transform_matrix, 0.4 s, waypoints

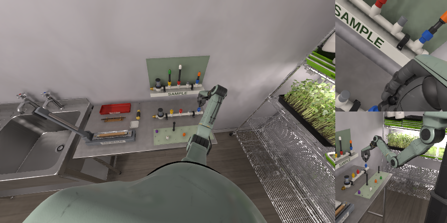R 783 49 147, 0 0 -100, 86 51 0, 3, tips 20 42 148, 31 66 150, 8 62 149, -13 51 68. Base. Head 25 51. Camera 99 32 818, 57 27 -78, 42 -91 0
matrix: -0.515 0.857 0.001 0.783 0.857 0.515 0.001 0.049 0.001 0.001 -1.000 0.147; gripper: 0.003; thumb: 0.020 0.042 0.148; index: 0.031 0.066 0.150; middle: 0.008 0.062 0.149; ring: -0.013 0.051 0.068
base: 0.000 0.000 0.000
head: 0.435 0.890

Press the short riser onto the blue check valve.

matrix: -0.515 0.857 0.003 0.783 0.857 0.515 0.001 0.048 0.000 0.003 -1.000 0.132; gripper: 0.000; thumb: 0.022 0.055 0.144; index: 0.029 0.058 0.148; middle: 0.007 0.057 0.147
head: 0.433 0.890
